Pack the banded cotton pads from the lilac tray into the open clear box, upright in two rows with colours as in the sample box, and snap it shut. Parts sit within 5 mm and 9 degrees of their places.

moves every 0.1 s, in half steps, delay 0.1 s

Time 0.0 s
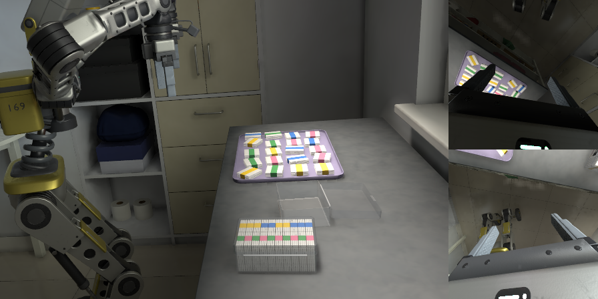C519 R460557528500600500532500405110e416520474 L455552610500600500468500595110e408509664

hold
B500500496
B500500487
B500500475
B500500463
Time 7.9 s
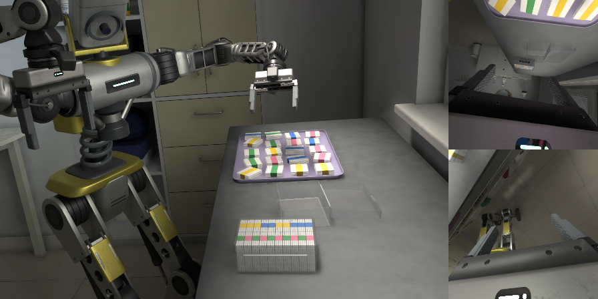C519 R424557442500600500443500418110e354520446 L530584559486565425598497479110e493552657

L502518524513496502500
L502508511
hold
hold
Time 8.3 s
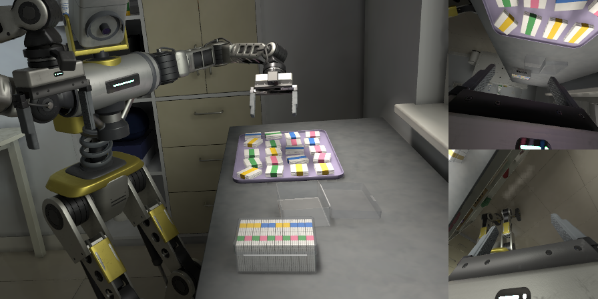C519 R424557442500600500443500418110e354520446 L530588563487571430598500482110e492552658

L498512499500500500460
L500526497500500500460
L498550496500500500460
L499570494
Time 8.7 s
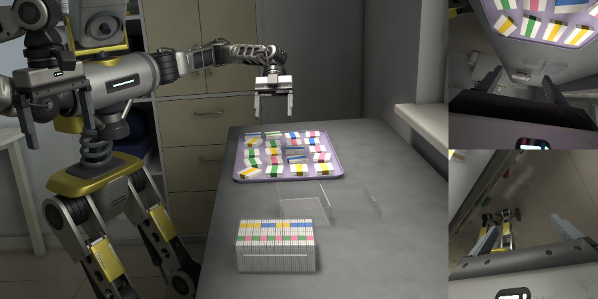C519 R424557442500600500443500418110e354520446 L530592563487571430598500482059e492552657

L499584492500502500500
L499590492
L497578493
L498560496
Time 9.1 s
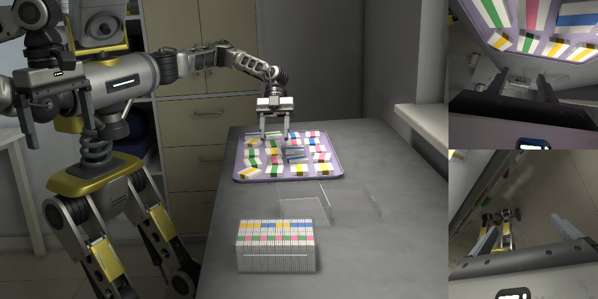C519 R424557442500600500443500418110e354520446 L530610561486571431598500481058e496553655

L498536499
L500518500
hold
hold
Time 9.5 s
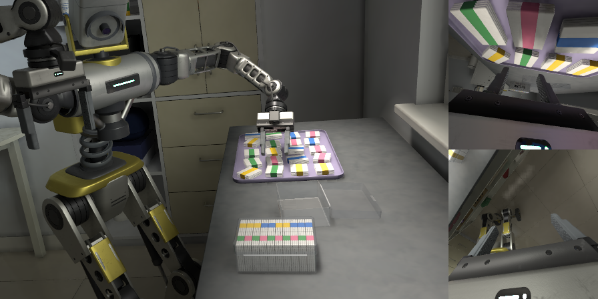C519 R424557442500600500443500418110e354520446 L530617561486571430598500481058e497553654

L500500500
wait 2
L500506500
L500516500
L500528500
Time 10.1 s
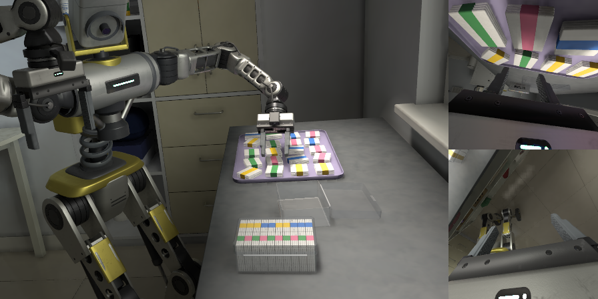C519 R424557442500600500443500418110e354520446 L530619561486571431598500481058e498553653

L500536500
L500538500
L500532500501500498494
L498522499
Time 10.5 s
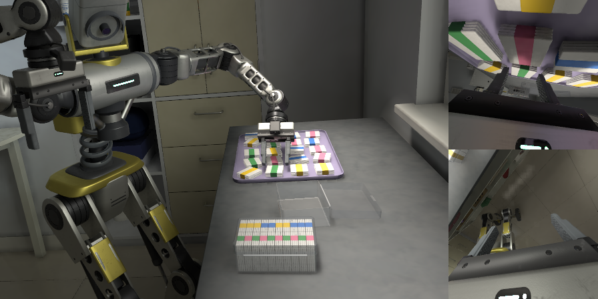C519 R424557442500600500443500418110e354520446 L529627560486571431598500481057e500555651

L500512500
hold
hold
L500498500500500500484
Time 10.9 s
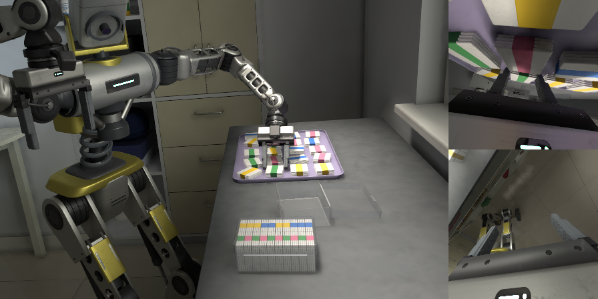C519 R424557442500600500443500418110e354520446 L529628560487571431598500481052e500555651

hold
hold
hold
hold
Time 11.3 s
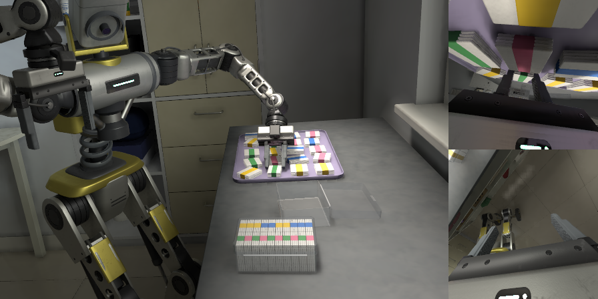C519 R424557442500600500443500418110e354520446 L529628560487571431598500481038e500555651

hold
L500488500
L500472500
L501450496500504497500
L503434490499510492500
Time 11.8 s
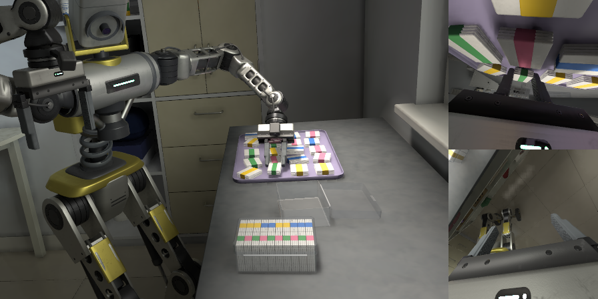C519 R424557442500600500443500418110e354520446 L529624561487571431598499480037e499554652

L504442481497518483500
L506458475498524476500
L507466470497526473500
L507470470497526473500
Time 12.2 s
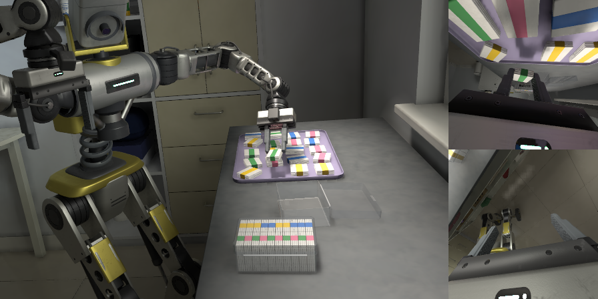C519 R424557442500600500443500418110e354520446 L531612556487572432593485466037e500553651

L507472470496526475500
L507472473498526476500
L507474473499526474500
L507476470497526473500
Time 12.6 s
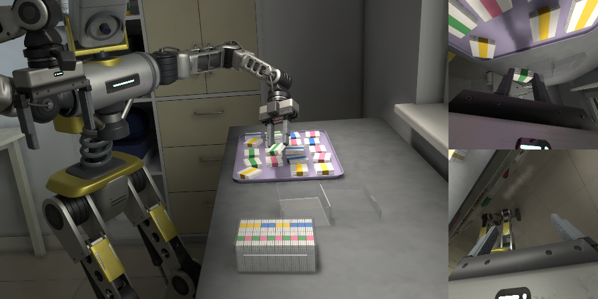C519 R424557442500600500443500418110e354520446 L532606550487573433580467449037e504553648

L507478470496526475500
L507480473496526475500
L507482473497526473500
L505484472497526473500
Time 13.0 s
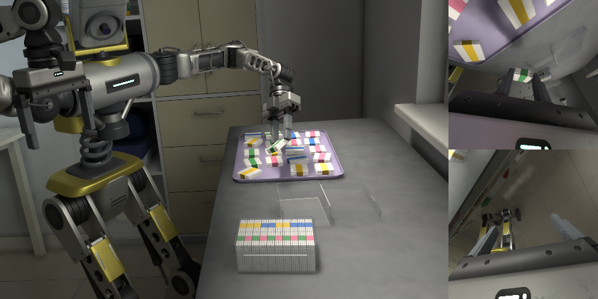C519 R424557442500600500443500418110e354520446 L533601543489574434560452436037e508553643

L505486472496526475500e519492477
L508488471498526476500
L508490471499524474500
L505492472497524473500
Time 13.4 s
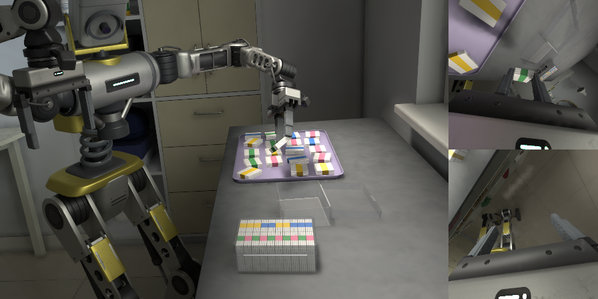C519 R424557442500600500443500418110e354520445 L535598537490575434536441427037e511551638

L505492472497526473500
L507496473496526475500
L507498473496526475500
L505498472497526473500
